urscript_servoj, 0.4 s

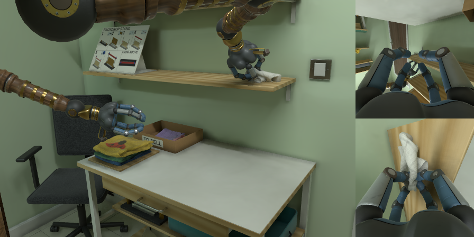R joints 29 98 -107 77 57 -50 -66, 1011 -175 425, 72 -3 -69, -46 73 -51, 12, tips 0 -18 175, 13 -1 174, 1 14 173, -12 -1 173. L joints 74 74 -127 109 50 12 -37, 678 187 240, 62 -74 -26, 43 60 -68, 37, tips 0 28 179, 28 0 179, 0 -28 179, -28 0 179. Torso joints 453. Base. Camera -221 -721 617, 76 59 -28, 61 -79 -4
servoj([0.5080, 1.7051, -1.8623, 1.3393, 0.9975, -0.8714, -1.1459]) # right
rq_move(240) # right
set_thumb([0.000, -0.018, 0.175]) # right
set_index([0.013, -0.001, 0.174]) # right
set_middle([0.001, 0.014, 0.173]) # right
set_ring([-0.012, -0.001, 0.173]) # right
servoj([1.2843, 1.2890, -2.2105, 1.8987, 0.8769, 0.2126, -0.6378]) # left
rq_move(207) # left
set_thumb([0.000, 0.028, 0.179]) # left
set_index([0.028, 0.000, 0.179]) # left
set_middle([0.000, -0.028, 0.179]) # left
set_ring([-0.028, 0.000, 0.179]) # left
set_torso([0.453])
set_base([0.000, 0.000, 0.0000])

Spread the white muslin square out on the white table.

servoj([0.5359, 1.7557, -1.8192, 1.3915, 1.0411, -0.9170, -1.1634]) # right
rq_move(255) # right
set_thumb([0.000, -0.002, 0.166]) # right
set_index([-0.009, 0.000, 0.158]) # right
set_middle([0.000, -0.008, 0.159]) # right
set_ring([0.008, 0.000, 0.159]) # right
servoj([1.3032, 1.2559, -2.2134, 1.8913, 0.8617, 0.2430, -0.6562]) # left
set_base([0.000, 0.000, -0.0002])
